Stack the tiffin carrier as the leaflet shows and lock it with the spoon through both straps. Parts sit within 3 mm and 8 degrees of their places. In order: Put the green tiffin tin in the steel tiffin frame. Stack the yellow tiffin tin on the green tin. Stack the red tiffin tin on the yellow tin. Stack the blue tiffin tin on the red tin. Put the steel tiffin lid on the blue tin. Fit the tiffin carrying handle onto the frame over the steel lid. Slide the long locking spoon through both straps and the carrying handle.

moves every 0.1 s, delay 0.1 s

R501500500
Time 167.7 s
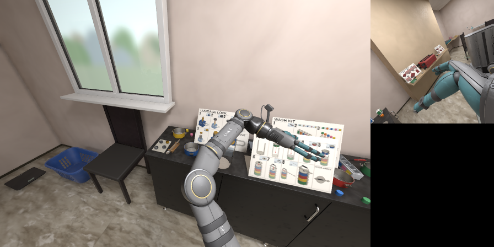C529 R598569331595530490491497400081t513490603i518589604m503590605e505587308 E497529

E490505
E465517
E433531
E409543
E403546
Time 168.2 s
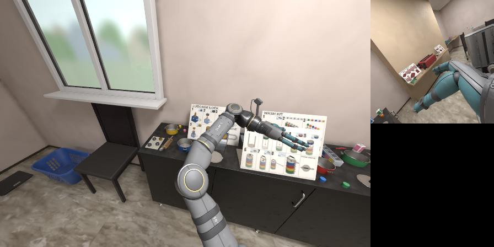C533 R582568345595530504505497400081t513490603i518589604m503590605e494585309 E489533

E421538
hold
hold
hold
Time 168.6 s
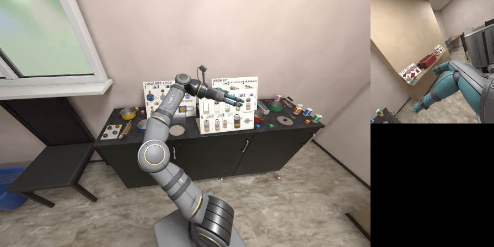C542 R542565367589530533536497407081t513490603i518589604m503590605e470582305 E471542

hold
hold
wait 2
B500499499
B502493497
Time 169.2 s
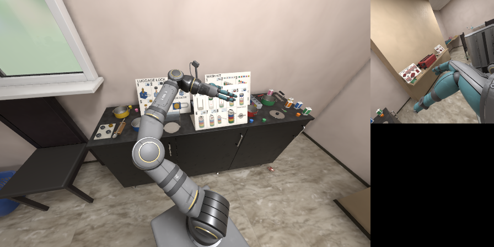C542 R540565368589530535537497407081t513490603i518589604m503590605e469582305 E470542

B505485494
B508475490
B511467485
B513459482
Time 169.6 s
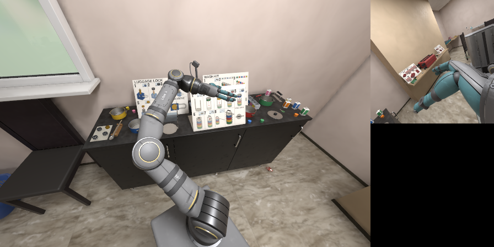C542 R540565368589530535537497407081t513490603i518589604m503590605e471582307 E470542

B515451479
B517445476
B519439473
B520434471
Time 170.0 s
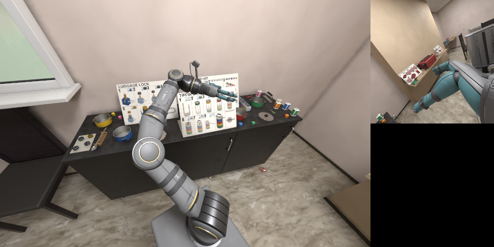C542 R540565368589530535537497407081t513490603i518589604m503590605e471582308 E470542

B521430470
B522428469
B522427468
B522427468
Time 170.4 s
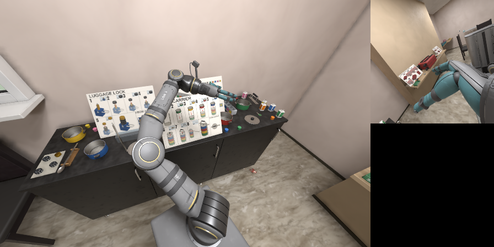C542 R540565368589530535537497407081t513490603i518589604m503590605e472582309 E470542

B522428468
B521430469
B520433470
B519437473
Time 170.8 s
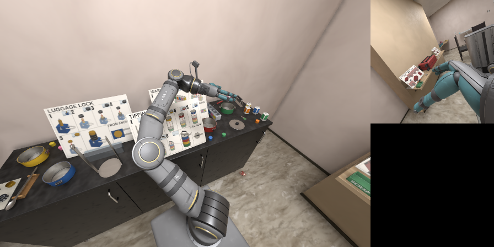C542 R540565368589530534537496407081t513490603i518589604m503590605e471582308 E470542

B518443475
B516449478
B514456481
B511464484
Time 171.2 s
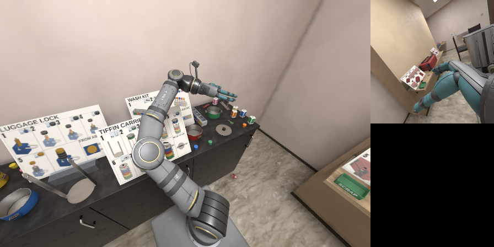C542 R540565368589530534537497407081t513490603i518589604m503590605e470582307 E470542

B508473488
B506482492
B503491496
hold
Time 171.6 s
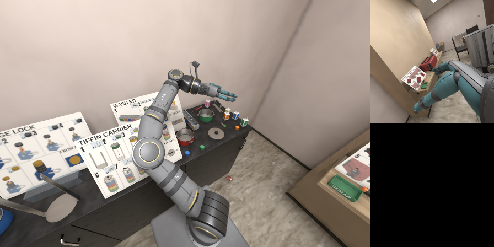C542 R540565368589530534537497407081t513490603i518589604m503590605e468582305 E470542

hold
hold
hold
R504505500496494504500t500501500i500499500m500499500
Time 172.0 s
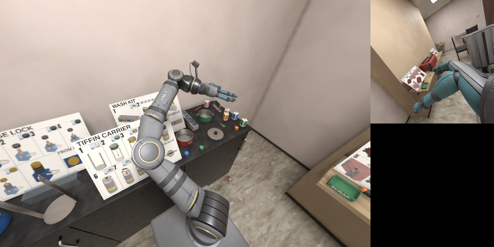C542 R540565368589530535537497407081t513490603i518589604m503590605e468582305 E470542

R506511499492488507500t500506501i500494501m500493500
R509515498486480512500t500511501i500489501m500488500
R509516498482475514500t500515501i500486501m500488500
R510514499480472514500t500513500i500488500m500488500
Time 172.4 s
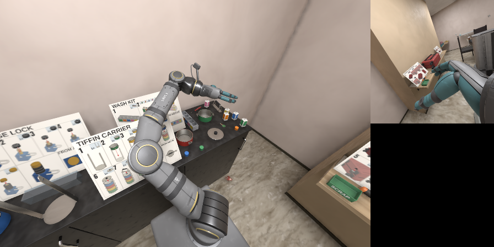C542 R542569368579542544552491415070t513498604i518580605m503581605e468576296 E470542

R509513500479470513500t500511500i500489500m500488500
R508511502479469512500t500512500i500489500m500488500
R507510504479468510500t500513500i500488500m500488500
R507510506480467508500t500501500i500498500m500497500
